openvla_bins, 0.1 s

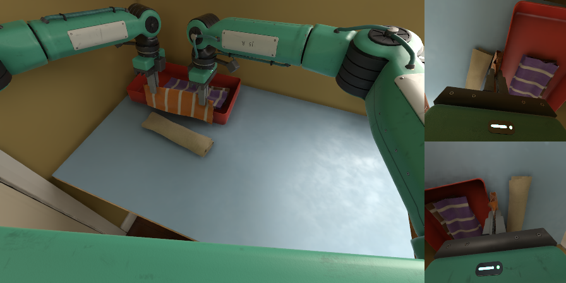R -31 -134 670, -6 69 72, -34 67 -67, 4. L -198 -181 704, -6 70 71, 33 -66 67, 6. Base. Head 4 54. Camera 573, 0 -58 -81

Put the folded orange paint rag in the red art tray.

129 126 133 126 128 128 9 129 125 133 126 127 128 11 128 128 128 128 128
